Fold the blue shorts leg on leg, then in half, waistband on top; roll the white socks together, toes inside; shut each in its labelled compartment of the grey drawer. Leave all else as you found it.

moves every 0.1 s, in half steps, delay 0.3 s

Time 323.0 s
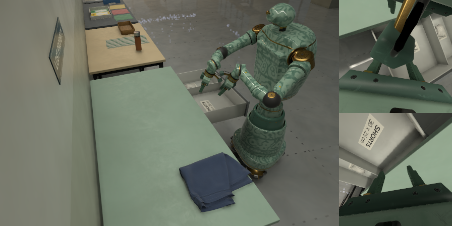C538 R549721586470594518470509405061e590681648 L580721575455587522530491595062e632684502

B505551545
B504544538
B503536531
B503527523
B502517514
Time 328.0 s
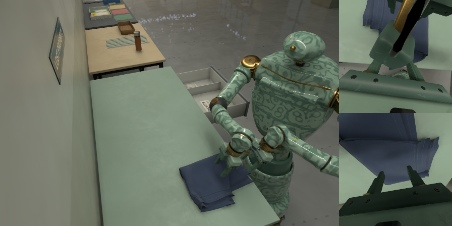C538 R549721416465594501521509403061e557681486 L581721423450586497479491597062e667684382

B522493508
B523493509
B523493509
B523492508
B524492508
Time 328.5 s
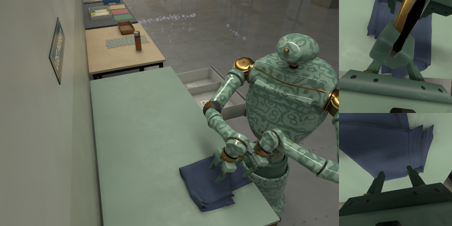C538 R541721408465594500524509403061e547681479 L573721415450586495476491597062e661684377

B524493509
B522493509
B521493508
B520494507
B518494506
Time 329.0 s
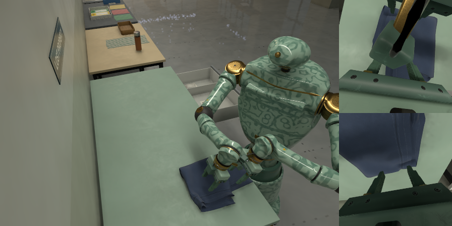C538 R532721397465594499527509404061e536681469 L564721406450587494473491596062e653684371

B515495506
B513496505
B511497504
B508498503
B505498502
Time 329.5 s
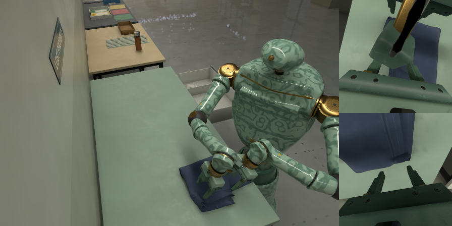C538 R526721390465594498529509405061e527681461 L557721400450587493471491595062e647684367

hold
hold
hold
hold
hold
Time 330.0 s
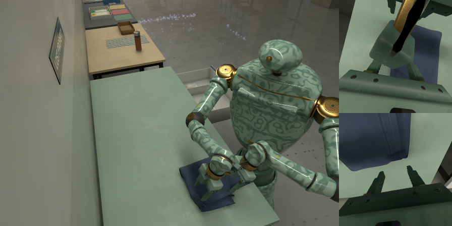C538 R523721387465594498530509405061e524681457 L555721397450586492470491595062e645684365

hold
R506506492 L505504490
R511512482500502500497 L508512479500502500503
R514516477 L511516474497502500500
R512518478 L510518475
R511520482497500500500 L508520479
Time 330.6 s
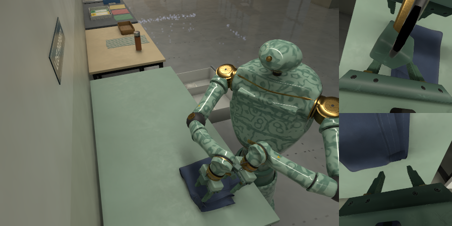C538 R524722386465594498530509405061e525681457 L555722396450587492470492595062e645684365

R511522485497502500496 L508522485500502500500
R506524489 L506522489
R505524493 L503524492497502500503
R503526497 L502526496
R501526501 L501526501
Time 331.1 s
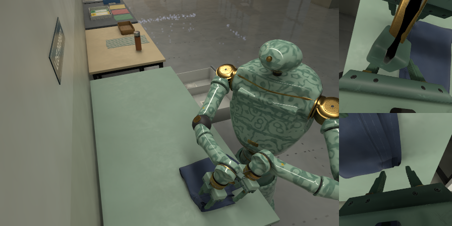C538 R527727381465594498528509404054e531681453 L558727390450586492472493596065e651686364

R501526501 L501526501
R500522500 L500522500
R500512500 L500512500
L501504501
R501500501
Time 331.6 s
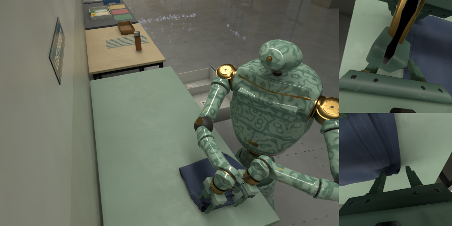C538 R528735380465594498528509404054e534684452 L558735389451586491472494596068e653690366

hold
hold
hold
L500498500
R503498500 L500496500
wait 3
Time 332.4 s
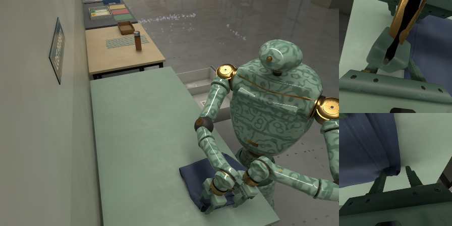C538 R528736380465594498528508404054e534684453 L558736389450586491472494596068e653690367

R500502500 L499504501
R500506500499502499500 L497506500
R499508501 L496508498
R499506501 L496508498
R500506500 L496508501
R501508501 L496508501
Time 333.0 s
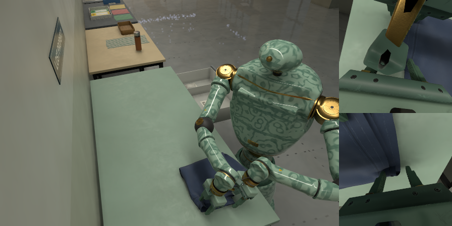C538 R528737380465594498527508404054e535684452 L557737389450586491472494596068e653691367

R501508501 L496508498
R499506501 L496506498
hold
hold
R500500500
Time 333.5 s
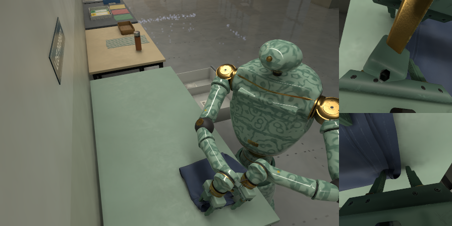C538 R528739380465594498527508404054e535685453 L556739388450586491472494596068e652692367

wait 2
R500502500 L500502500
L500504500
R501502501
R501504501 L500504500
hold
R500502500
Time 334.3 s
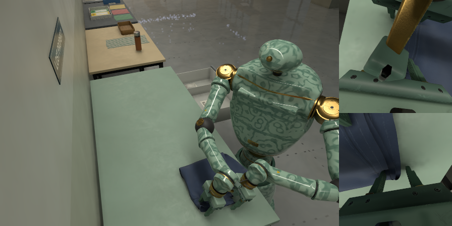C538 R527740380465594498527508404054e535685453 L556739388450586492473493596068e652692368

hold
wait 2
R500504500 L500504500500500500500
R500504500501500501500 L500506500503500500500
R500504500503500500500
R499504501503500500496 L500504500501500499496
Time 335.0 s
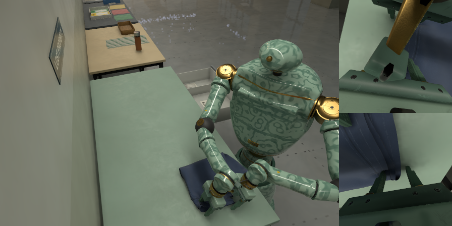C538 R527740380465594498527508404054e535685453 L556740388450586492473493596068e652692368

R500504503 L499504501
R500504503500500500493 L498504504500500500496
R500504503501500499500 L498506504
R500504503501500499497 L498506504500500500496
R498504504500500500500 L497504506503500500500
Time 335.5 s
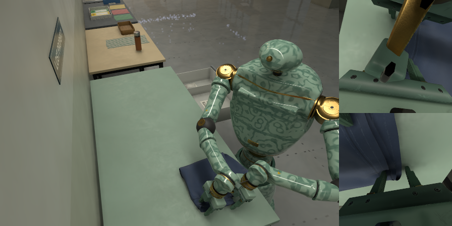C538 R527740380464593500527510404048e536685452 L556740389450586494473491596060e653692368

R498506504500500500496 L498504507503500500495
R498504504503500500500 L498506507
R498504504503500500497 L498506504501500499495
L498504507
R498504504500500500497 L498504507501500499496
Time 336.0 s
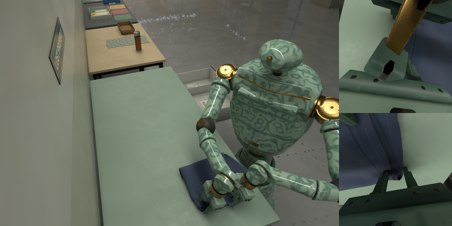C538 R527740381464593501527512405041e536685452 L556740389449586495472489595051e653693368

R498504504501500501500 L498506507503500500500
R498506504503500500497 L498504504501500501496
L498506507503500500500
R498504504501500499496 L497506506503500500496
R498504504503500500500 L498504507
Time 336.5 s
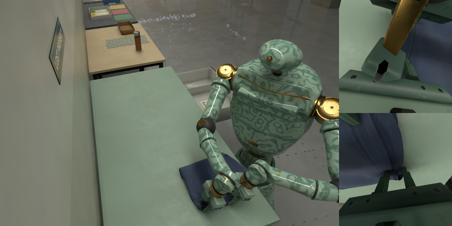C538 R527740382463593503527514405032e537685452 L555740391449586497472487595039e652693368

R498506504503500500497 L497504506503500500496
R498506504503500500500 L498506507
R498504504503500500497 L500504506503500500496
R497504506504500502500 L498506507506502500500
R498506504504500502496 L498506504506502500496
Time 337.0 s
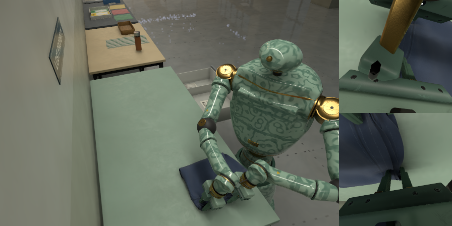C538 R527740383463593506527517405026e537685451 L555740392448585498472485595031e652693368

R498504504504500502500 L500506506506500500500
R498506504504500502497 L498504507506500500495
R498506504506500500500 L498506507506500500500
R497504506507500502496 L497506506506500500497
R497504506507502502500 L498504507508500500500
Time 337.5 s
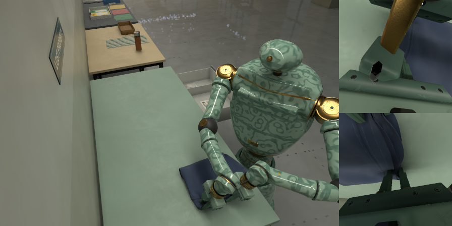C538 R526740384461592509527521406017e539684450 L555740393447585502473480594019e653694368

R497506506508502500496 L498504507510500502494
R498504507510500502500 L498506507511500503500
R498504507511500503497 L500504506513500502497
R498504504512500505500 L498506507515502502500
R498504504514500504500 L498504507517500504495
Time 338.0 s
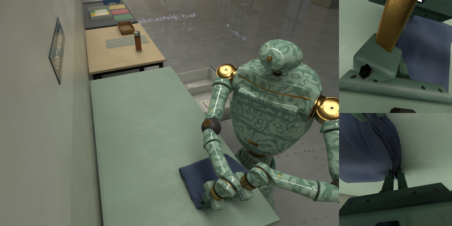C538 R526740384460590516526528408011e542682448 L554740394445583508473473592011e654694369

L497506508511500503495
L498506507
hold
L498504507
hold
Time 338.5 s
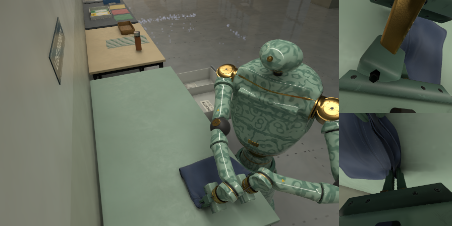C538 R526740385458587524525537411008e551678443 L554740394443580517474463589008e657694369

hold
hold
L498506504
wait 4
R497506503
hold
L498504504
hold
L498506504
R498504504
hold
R499506501
L498504504
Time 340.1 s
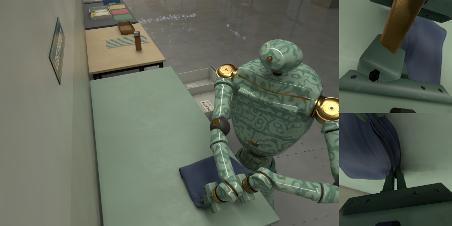C538 R526740385458587524526537411008e551678443 L554740394443580517474463589008e657694369

hold
L498506504
hold
hold
hold
